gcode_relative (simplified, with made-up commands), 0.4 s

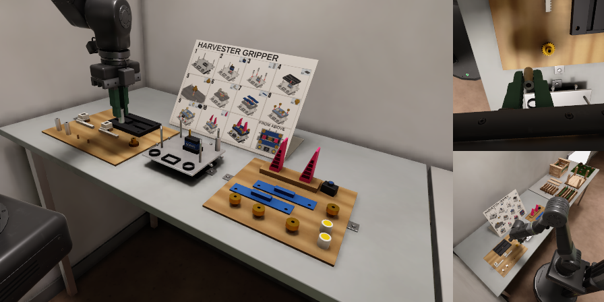R 471 -20 118, 0 1 -100, 98 -22 0, 13. Base. Camera -116 -477 399, 85 24 -47, 31 -95 7

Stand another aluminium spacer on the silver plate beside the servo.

G91 G1 X-5.3 Y-91.7 Z16.8 A0.0 B0.0 C0.0 S0.0
